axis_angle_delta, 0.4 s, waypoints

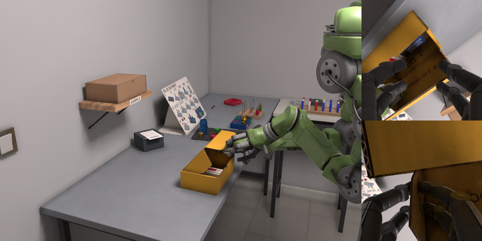R 526 -117 975, 96 -11 -25, 14 98 11, 0, tips 18 -13 145, 18 0 142, -18 7 145, -18 -6 146. L 407 50 1026, 78 -3 -62, 45 72 53, 46, tips 19 31 147, 18 -30 146, -18 -31 147, -18 31 146. Base. Camera 139 1155 1525, 38 -87 -31, -92 -40 -2

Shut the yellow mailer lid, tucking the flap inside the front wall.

right position: 0.0 0.0 -0.2; rotation: -0.51 0.86 -0.11 0.3; thumb: 0.0 1.9 -1.0; index: 0.0 -2.6 -1.8; middle: 0.0 -2.7 -1.6; ring: 0.0 3.4 -2.3
left position: 1.4 -2.5 4.7; rotation: 0.70 0.32 -0.64 32.1; gripper: 4.6; thumb: 0.0 0.0 0.0; index: 0.0 0.0 0.0; middle: 0.0 0.0 0.0; ring: 0.0 0.0 0.1
base: 0.0 0.0 0.0
